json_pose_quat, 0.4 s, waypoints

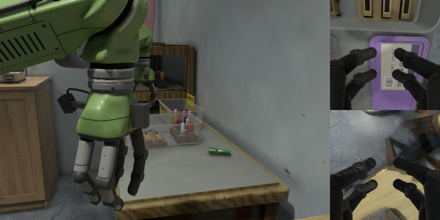R 389 -58 134, -1 0 -100, 17 99 0, 24, tips 18 -20 147, 18 20 147, -18 20 146, -18 -20 146. L 228 579 120, 1 -1 -100, -90 -44 0, 24, tips 18 20 147, 18 -20 146, -18 -20 146, -18 20 147. Base. Camera 533 -370 337, -21 95 -23, 97 22 1
{"right": {"position": [0.389, -0.058, 0.134], "rotation": [0.003, -0.084, -0.996, 0.000], "gripper": 0.024, "thumb": [0.018, -0.020, 0.147], "index": [0.018, 0.020, 0.147], "middle": [-0.018, 0.020, 0.146], "ring": [-0.018, -0.020, 0.146]}, "left": {"position": [0.228, 0.579, 0.120], "rotation": [0.000, 0.849, -0.529, 0.004], "gripper": 0.024, "thumb": [0.018, 0.020, 0.147], "index": [0.018, -0.020, 0.146], "middle": [-0.018, -0.020, 0.146], "ring": [-0.018, 0.020, 0.147]}, "base": [0.000, 0.000, 0.000]}

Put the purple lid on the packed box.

{"left": {"position": [0.154, 0.659, 0.092], "rotation": [0.001, 0.851, -0.525, -0.001], "index": [0.018, -0.019, 0.146]}}
